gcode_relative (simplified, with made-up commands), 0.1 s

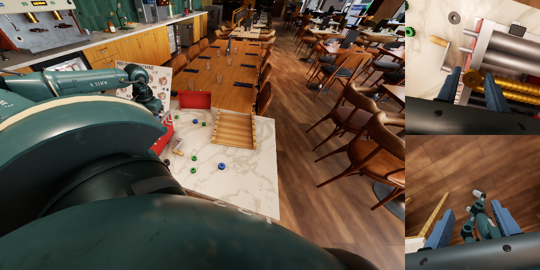R 256 -425 253, -3 0 -100, -82 -57 3, 59. L 216 532 176, 0 -1 -100, -53 85 0, 37. Base. Head 48 46. Camera 83 60 567, 46 52 -72, 75 -66 0

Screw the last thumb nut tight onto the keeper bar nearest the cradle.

T2 G91 G1 X-0.3 Y0.6 Z-0.2 A0.1 B0.1 C12.4 S37.0
